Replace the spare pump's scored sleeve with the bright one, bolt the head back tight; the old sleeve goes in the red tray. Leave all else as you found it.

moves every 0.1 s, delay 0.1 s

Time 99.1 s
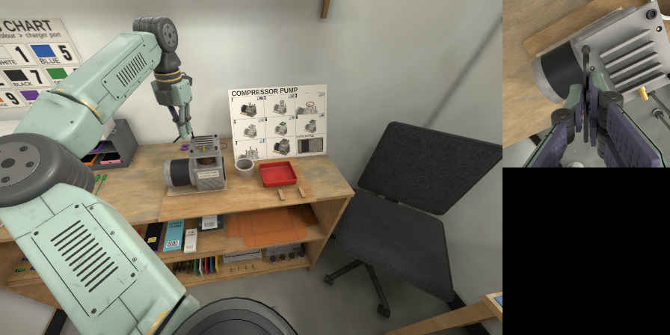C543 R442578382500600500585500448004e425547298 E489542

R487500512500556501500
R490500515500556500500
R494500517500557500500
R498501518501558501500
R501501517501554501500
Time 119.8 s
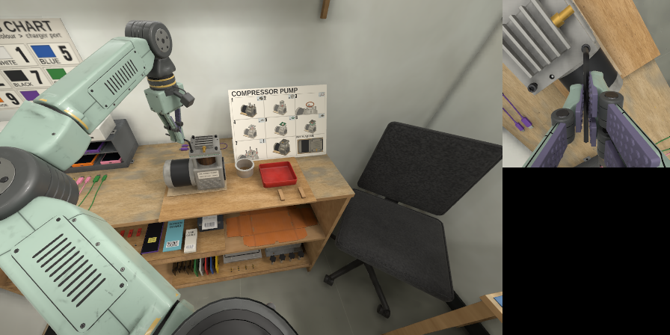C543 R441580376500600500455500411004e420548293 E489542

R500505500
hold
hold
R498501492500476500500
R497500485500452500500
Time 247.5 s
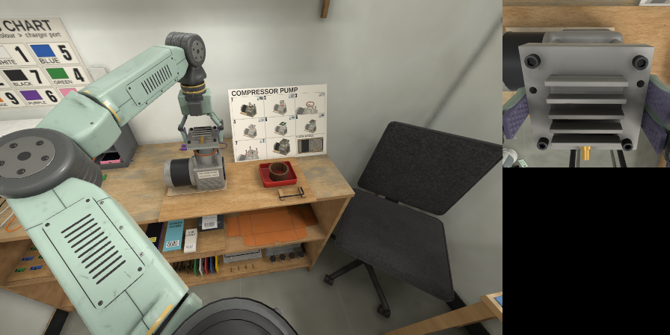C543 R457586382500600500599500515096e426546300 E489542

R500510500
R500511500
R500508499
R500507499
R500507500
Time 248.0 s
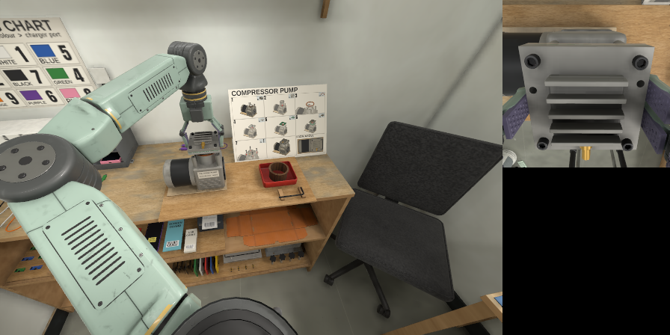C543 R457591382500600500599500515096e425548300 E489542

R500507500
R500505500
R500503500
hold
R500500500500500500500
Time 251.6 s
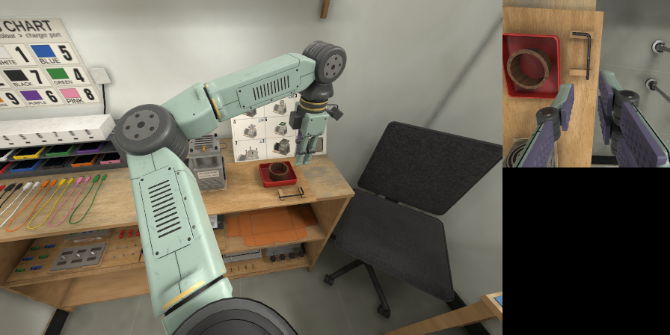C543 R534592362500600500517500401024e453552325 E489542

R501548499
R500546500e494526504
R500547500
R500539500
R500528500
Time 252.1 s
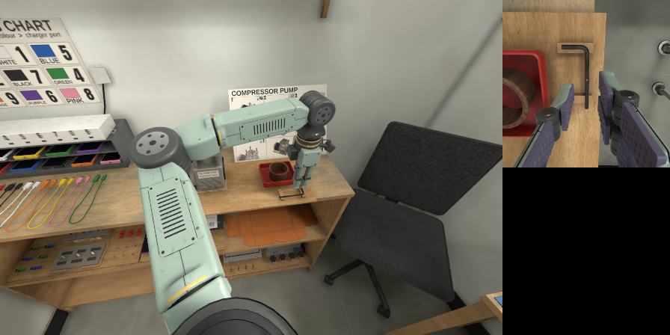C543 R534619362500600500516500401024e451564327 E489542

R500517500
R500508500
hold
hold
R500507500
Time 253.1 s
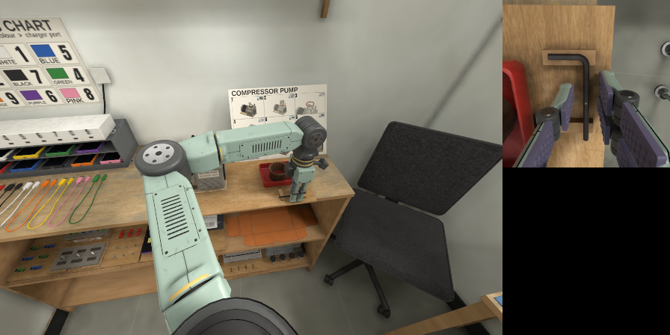C543 R534630362500600500516500401020e450569328 E489542

hold
hold
hold
hold
hold
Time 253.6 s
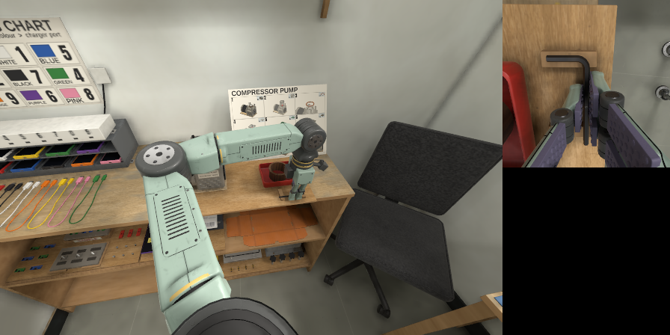C543 R534630362500600500516500401005e450570328 E489542

R500499500
R499497499497501499500
R499494497493501499500
R500492492487500498500
R503491486481500497500
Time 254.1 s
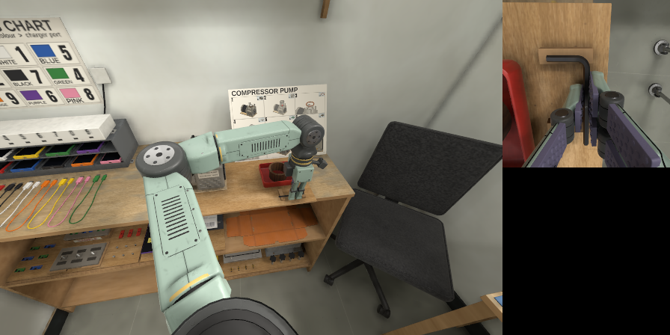C543 R534628359503599486515486402005e451570328 E489542

R503492482475500496500
R503493482471500496500
R502498486473500496500e513511507
R502503491478500497500e513506506
R501507496487500498500
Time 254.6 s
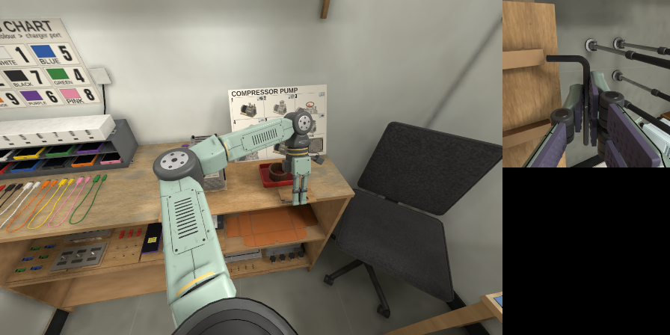C543 R535627352509582444513443419005e457577332 E489542

R500508500
R499504504e502498501
R499500506e503490501
R499497506e503489501
R499496505e503490501
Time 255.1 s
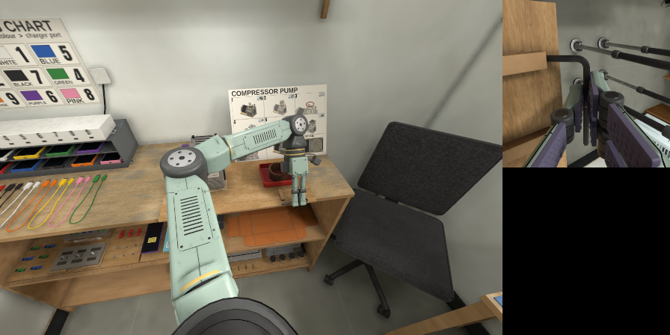C543 R535627354509582443512442419005e459575332 E489542

R499495505
R499496505
R499496505
R499497505501500501500
R500498503506500501500
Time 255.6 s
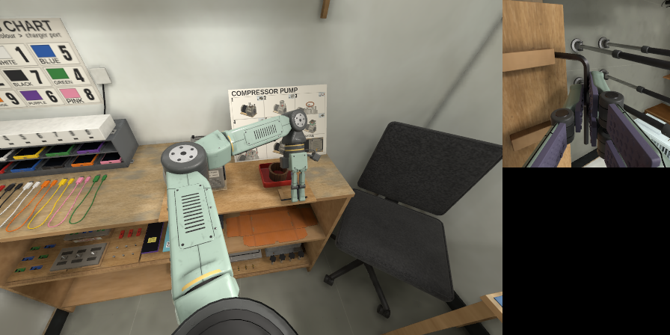C543 R535625356509583444513444418004e460573333 E489542

R500499503511500502500
R499497503517500502500
R499497504520500503500
R499496504522499503500
R500496504523499503500
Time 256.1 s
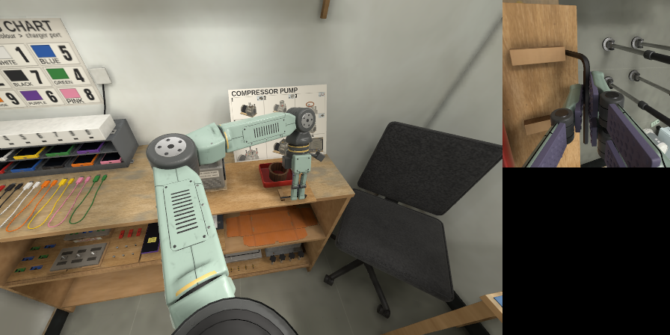C543 R534624358504597475515475404005e454564329 E489542

R500497503523500503500e487484490
R500498501521500503500
R500499501513500502500
hold
hold
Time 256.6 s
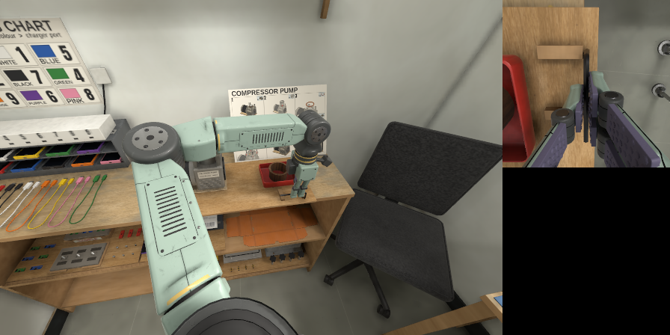C543 R534623359500600500516500401004e450557325 E489542

R501488495500482500500
R499475490500463500500
R489467491500456500500
R476466495499455500500e481489484
R466468501499455500500e475494481
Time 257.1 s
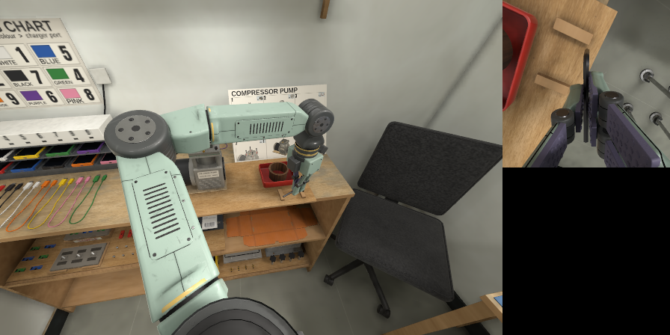C543 R530611356500600501568500427004e446549320 E489542

R462472504499455500500e476491479
R462473506499455501500e478495481
R462473507499456501500e480494480
R462474511499456501500
R463473513500455501500e487488481
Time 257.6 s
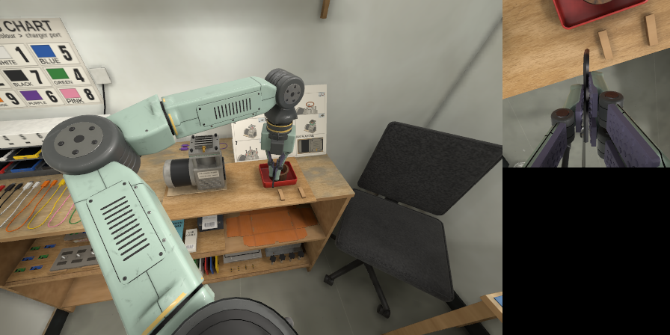C543 R507594360500600500600500509004e435544309 E489542

R463473515500455501500e488495485
R462475517500455500500e492491485
R462475519500456500500e496483484
R461473520500455501500e498488490
R462475521500456501500e499496496
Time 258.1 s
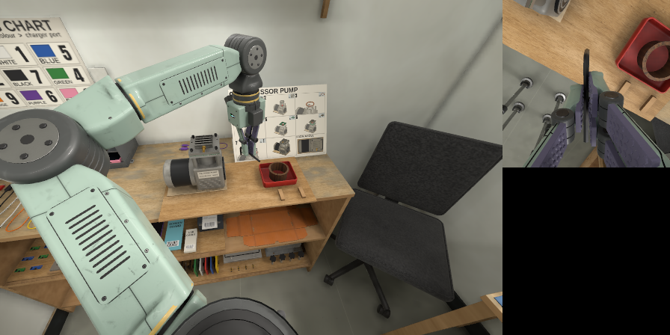C543 R489582368501600500566500575004e431539301 E489542

R465480521500460501500e502494497
R473487515500474501500
R483495507
R491499502
R496500500500500500500
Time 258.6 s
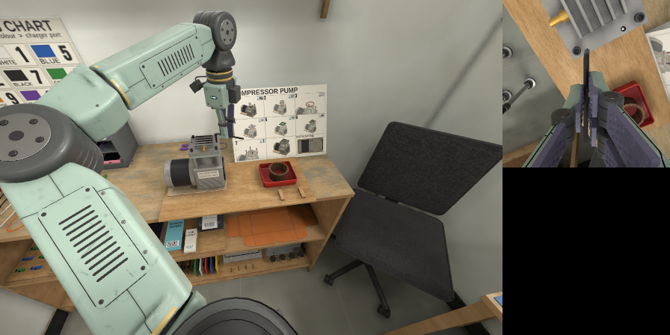C543 R476575375500600500532500595004e431537300 E489542

R500500500
hold
hold
hold
R501503494
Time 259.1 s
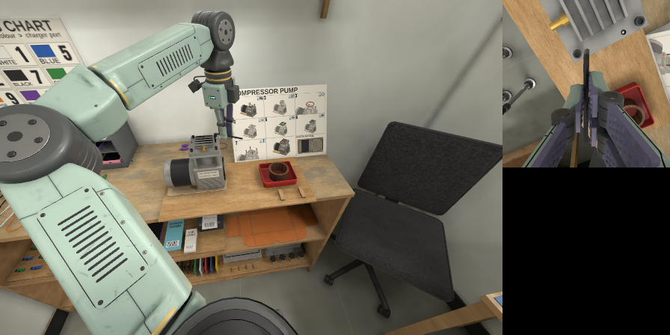C543 R476575375500600500532500595004e431537300 E489542

R502506489
R501506491
R500504497
R500505500
R500505500
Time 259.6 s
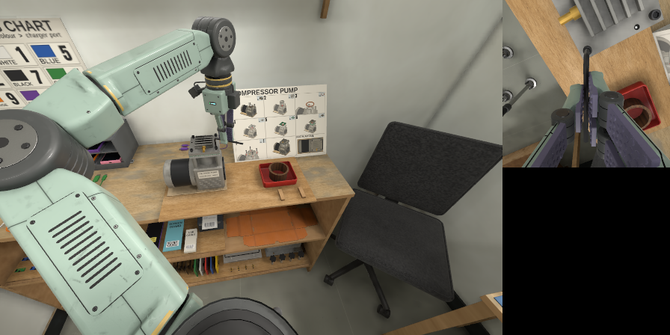C543 R477579371500600500532500595004e429538298 E489542

R500504500
hold
hold
R497501495500523500500
R493501489500546500500
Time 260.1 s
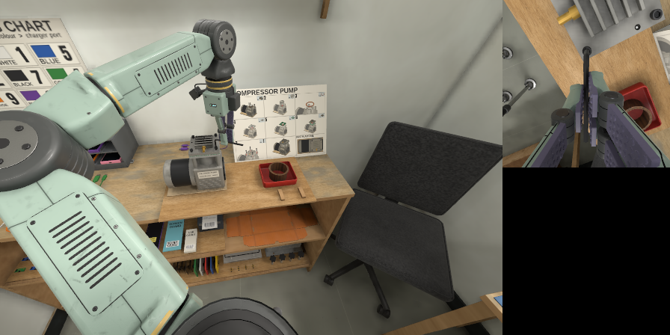C543 R476579371500600500544500590004e428539297 E489542

R489500488500555499500
R486500490499556500500
R484500493499557500500
R483501496500555500500e492508494
R483501500500555500500e495502493
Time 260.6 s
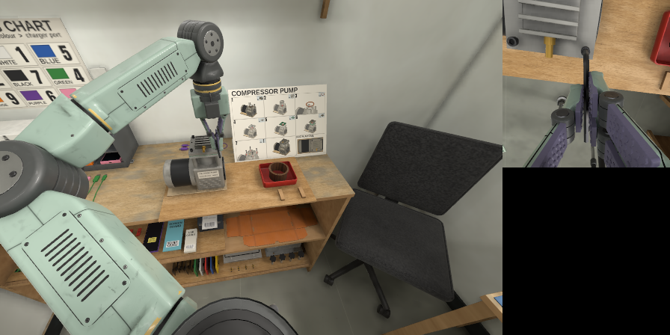C543 R469579366501600500600499510004e422547295 E489542

R483501503501557501500e497498494
R484501507500556501500e499500498
R486500510500555501500e501497500
R488501512500555500500e502502505
R491501515501557500500e504498505
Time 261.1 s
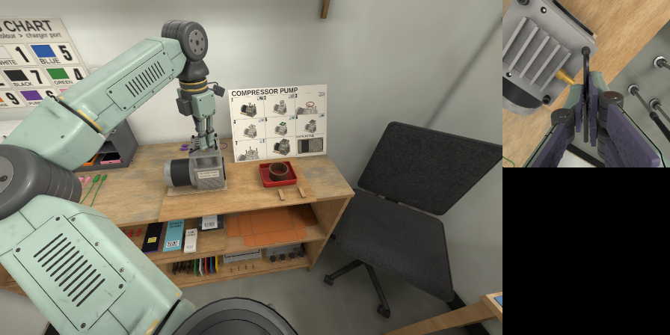C543 R460579370500600499550499413004e421547294 E489542

R494501516501557500500e506499508
R498500517501555500500
R501501517501555500500e509499513
R504500517501556500500e510497512
R508500515501556500500
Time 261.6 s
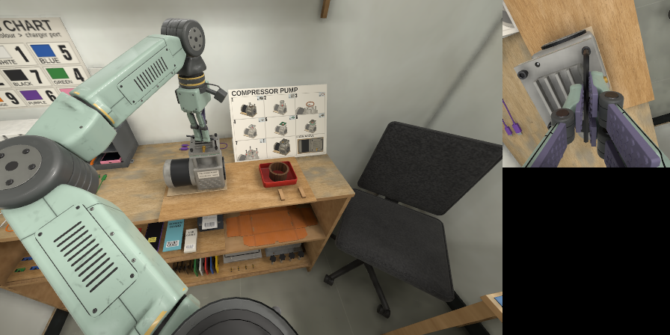C543 R460579379500600500451500413004e426547300 E489542

R511500514501556500500
R513501511500555500500e510498510
R515501508500555500500e509495508
R517500505501556500500
R516500502500552499500
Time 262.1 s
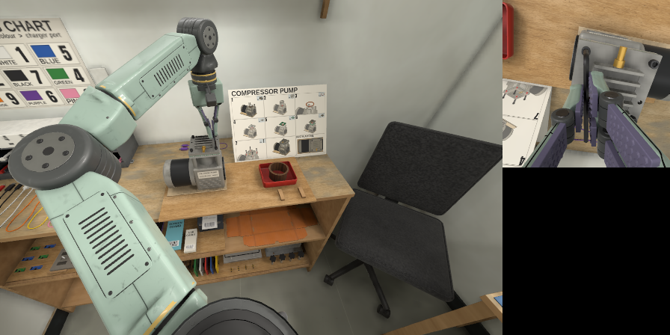C543 R467579383499600500401499488004e431548307 E489542

R509497500500529499500
R501494500500502499500
R493494500501474499500
R486498499500454500500
R483499495500445500500
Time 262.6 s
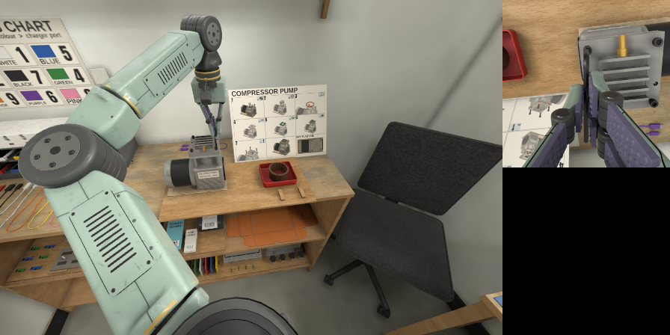C543 R466578383500600500403500478004e431547306 E489542

R484499492500443500500
R487500489500443500500
R489500487500442500500
R492500484499442500500
R495500483499443500500
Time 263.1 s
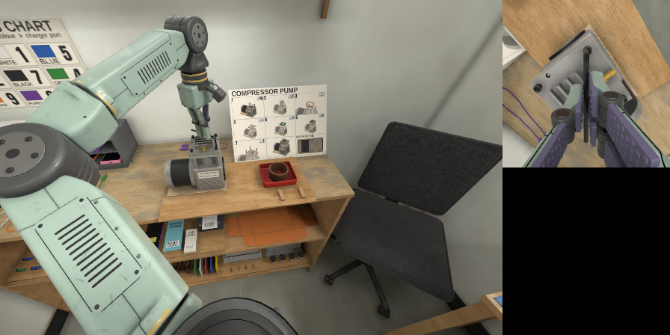C543 R460577376500600500483500401004e426542297 E489542

R499499482500443500500
R503499483500443500500
R507500484500443499500e497491486
R510500486500443499500e497497491
R512500489500444500500e497501496
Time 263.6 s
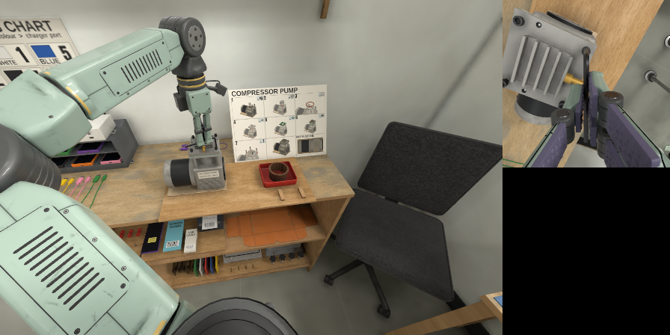C543 R462577368500600500571500429004e424536288 E489542

R514500491499445500500e500500500
R516500494499444500500e501501503
R517500498500443500500e503501506
R518500502500442500500e503507512
R517500505500442500500e505505513
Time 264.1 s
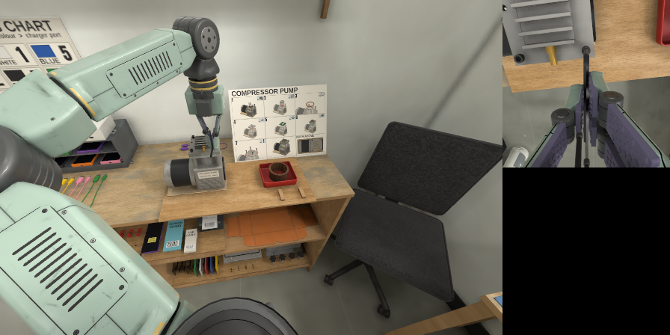C543 R471577366500600500593500536004e425537291 E489542

R515500508500443500500e508500512
R513499510500446500500e508504514
R508500508500464500500e504506511
R502501504500486500500
hold
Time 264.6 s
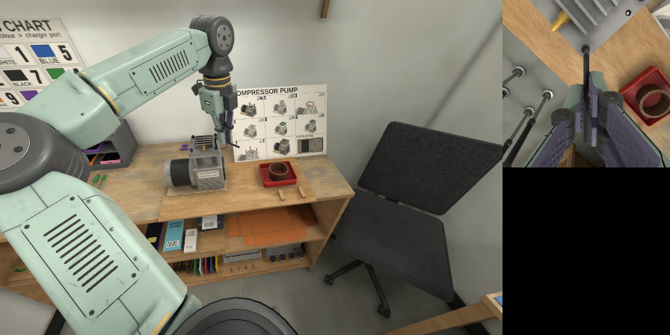C543 R476577370500600500554500584004e428538297 E489542

R500500499
hold
R500501500
R500503500
R500505500
R500506500
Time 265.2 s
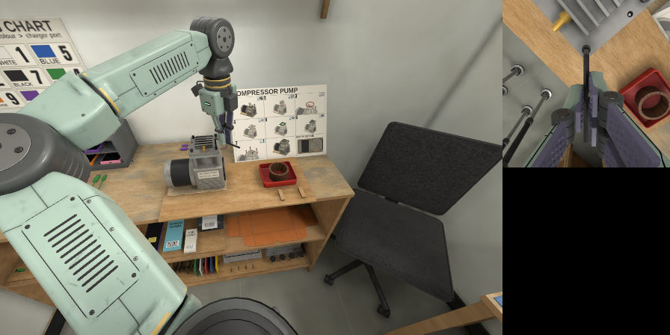C543 R476579370500600500554500584004e428539297 E489542

hold
hold
R495501495500523499500
R489501490500547499500
R485501491500557500500
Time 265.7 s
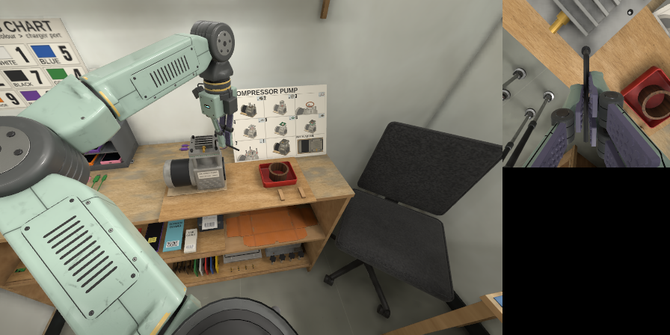C543 R474579368500600501579499562004e425542295 E489542

R484501494499558501500
R482501497500559501500e492515498
R482501501500558500500e494507495
R483501505500558500500e497506499
R485501508500556501500e500499499
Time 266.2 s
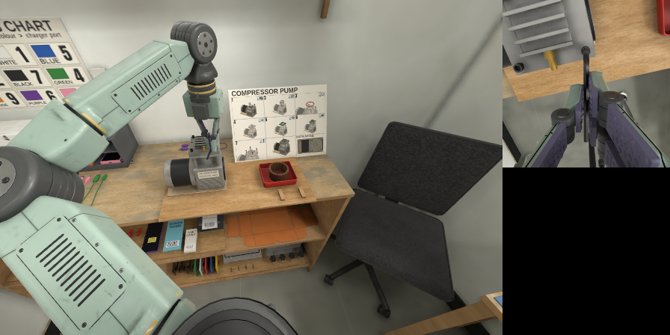C543 R466579366501600500595499470004e421549294 E489542

R487501511501556501500e501501503
R489501514501557500500e503498504
R492501517500559500500e506498508
R496501518501558500500e509493509
R500500518501558500500e509497511
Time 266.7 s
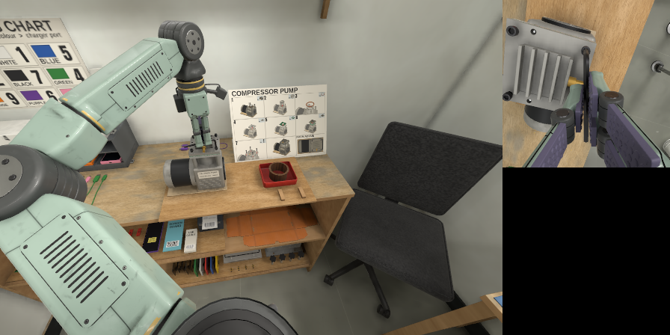C543 R459579374501600499510499400004e423547297 E489542

R504500518501558500500
R508500516501558500500e511498514
R511501514501557500500e510497511
R514500512501558500500e510503514
R516501509500558500500e509508514
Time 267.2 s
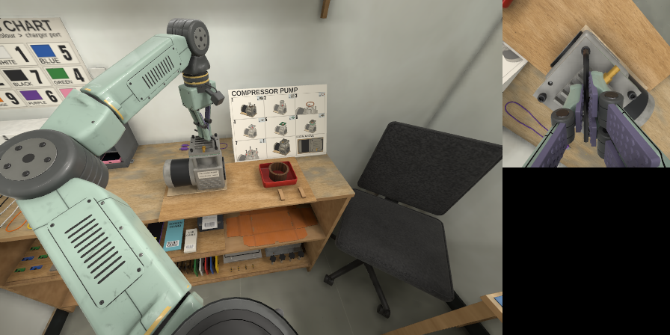C543 R462579381500600500424500435004e429548304 E489542

R517501506500558499500
R517500502500555499500
R511497500500534500500
R503494500500507500500
R493493500500477500500
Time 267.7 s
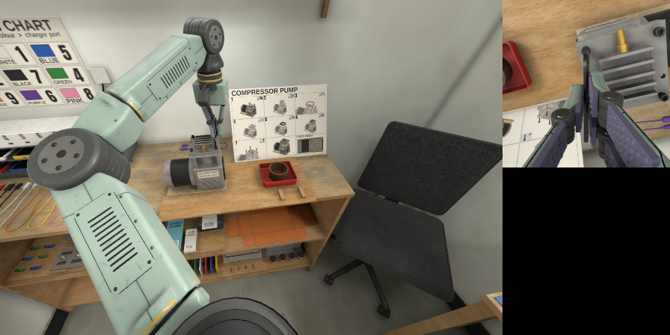C543 R469578383500600500401500511004e432550308 E489542

R486497499500455500500
R484500495500446500500
R484500492500443500500
R487499489501444500500
R489500486500442500500
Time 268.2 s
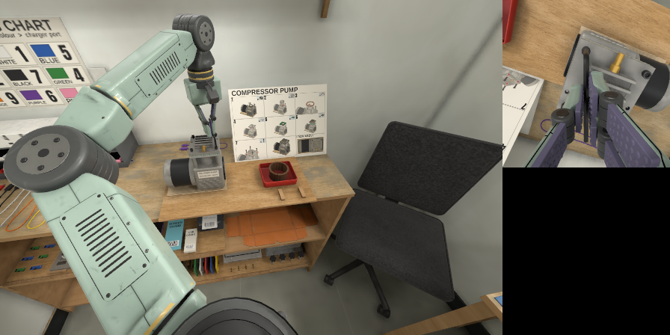C543 R462577381500600500426500432004e428546302 E489542

R492500484500443500500
R495500483500443500500
R499500483500443499500e492491482
R503499484500443499500e495490484
R507500484499442500500e499485484
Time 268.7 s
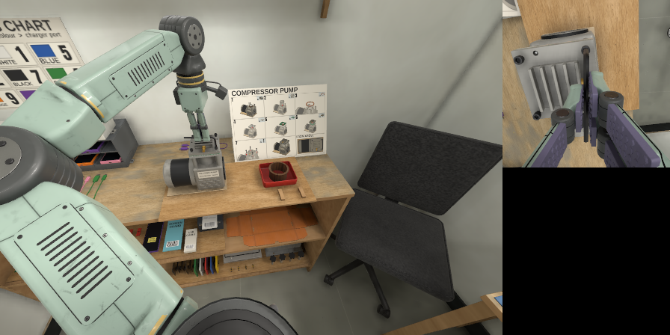C543 R460577371500600501534500406004e424540292 E489542

R510500485499443500500
R512499488500445500500e500491492
R514500491500445500500e499499498
R516500495500445499500e501500502
R517500498500444499500e502503507
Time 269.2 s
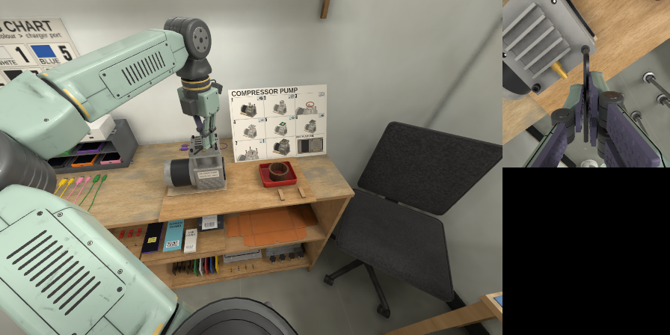C543 R466578366500600500596500471004e424535288 E489542

R517499502500443500500e503508513
R517500505500442500500e505506514
R515500508500443500500e507504514
R513500510500444500500e509501514
R508502508500461500500e507500510
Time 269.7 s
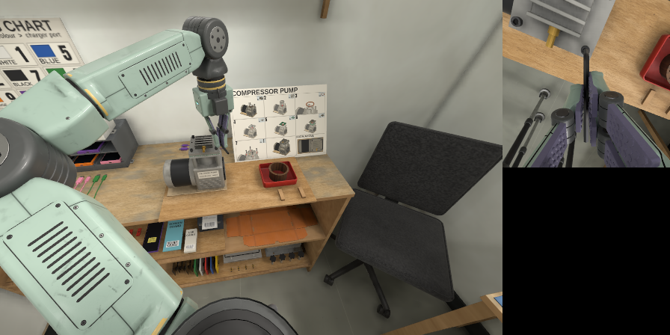C543 R475577368500600500572500569004e427538295 E489542

R503503504500485500500
R500504501
R500505500
R500505500
hold
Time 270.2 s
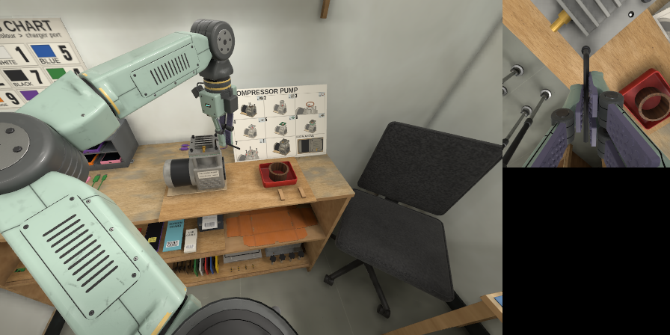C543 R476579370500600500554500584004e428538296 E489542

hold
R495501495500524499500
R489501490500548499500
R485500490500558500500
R483500493499559500500
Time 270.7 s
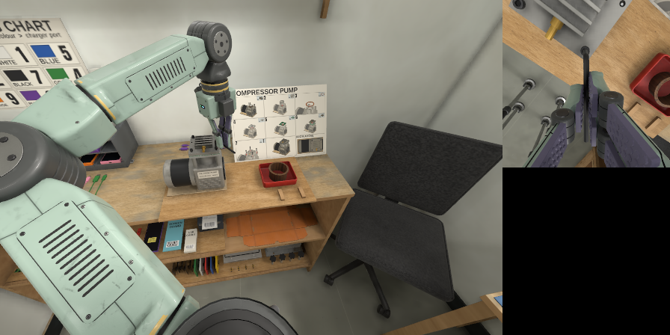C543 R473579367500600501584499554004e423543295 E489542

R482501497500559501500
R482501501500558501500e494509497
R482501505500560501500e497505498
R484501509500559500500e499501499
R486501512500558500500e501500502
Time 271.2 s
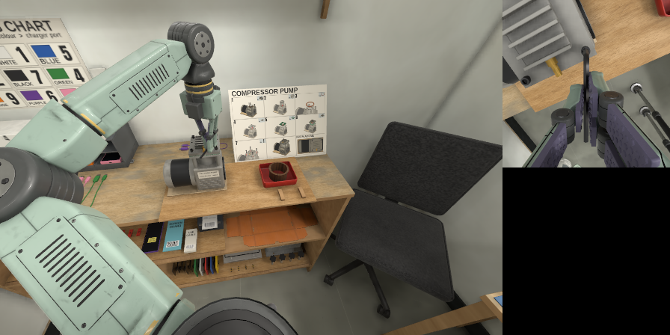C543 R464579367500600500587500451004e421549294 E489542

R489501514501559500500e503501506
R493501516501558500500e506498508
R496501518501559500500e508497510
R500501518501558500500e509494509
R504501518501559500500e510499513
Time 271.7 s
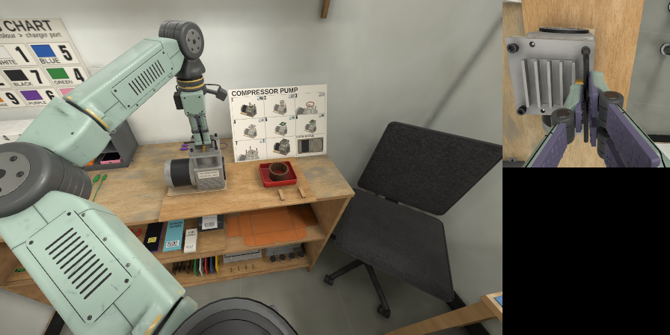C543 R459579376501600499487499401004e424547298 E489542

R508500517501559500500
R511501515501560500500e511499514
R514501512501558500500e510496510
R516501509501557500500
R517501505500557500500
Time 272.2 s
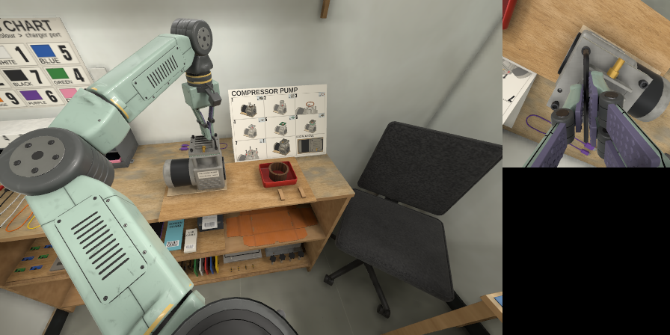C543 R464579383500600500411500455004e430548305 E489542

R517500502500554499500
R510497501500532499500
R502494500500504500500
R492494500500475500500
R486497498500454500500
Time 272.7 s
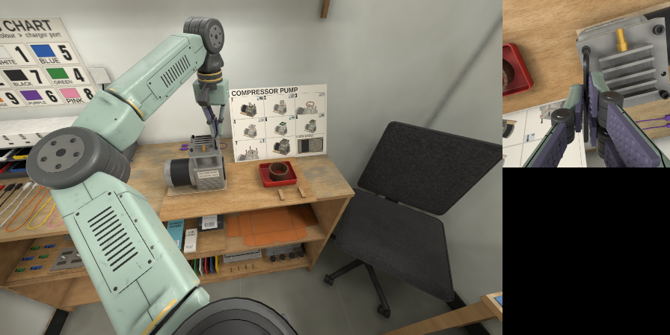C543 R468578384500600500400500498004e431548308 E489542

R483500495500444500500
R484500492500443500500
R486499488500442500500
R489499486500442500500
R493500484500443500500
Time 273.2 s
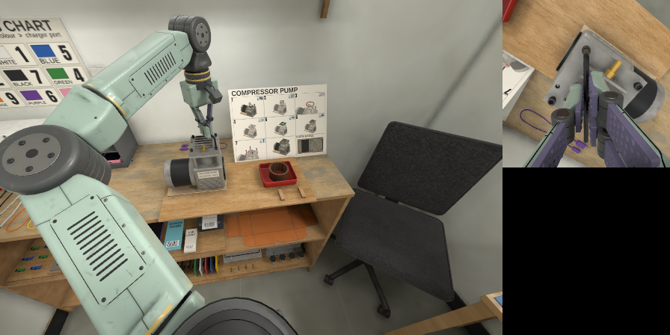C543 R460577379500600500452500412004e427544299 E489542

R496500483500443500500e492491482
R500500483500442500500
R503499483500442499500
R507500484500442499500
R510500485499443500500e499491489
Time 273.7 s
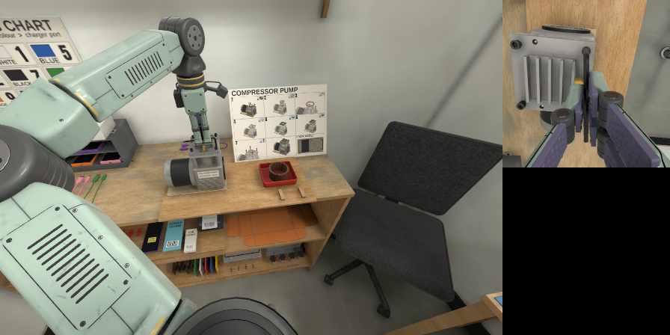C543 R461577370500600501554500416004e424537289 E489542

R512500488499444500500e500494495
R514500492500444500500e499500499
R516499495500444500500e500503504
R517500498500443499500e503502507
R517500502500443499500e504503510
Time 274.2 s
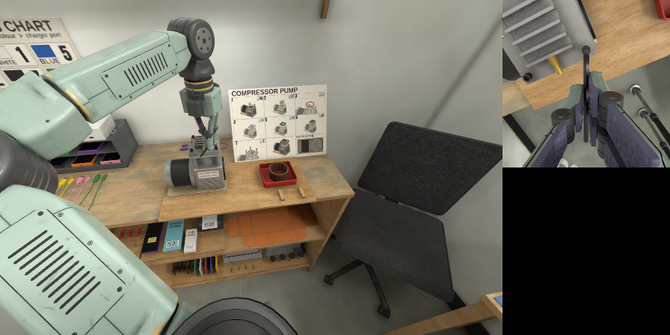C543 R469578366500600500600500504004e424536289 E489542

R517500505500442500500e506504513
R515500508500443500500e507505516
R513500510500445500500e510498512
R508501508500464500500e508495506
R503503503500485500500
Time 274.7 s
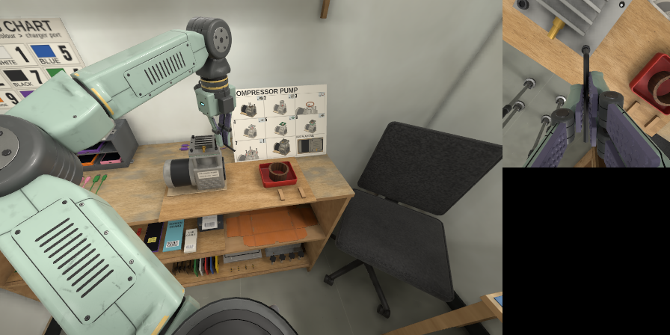C543 R476578369500600500559500581004e428536295 E489542

R500505500
R499506500
R500504500
hold
hold
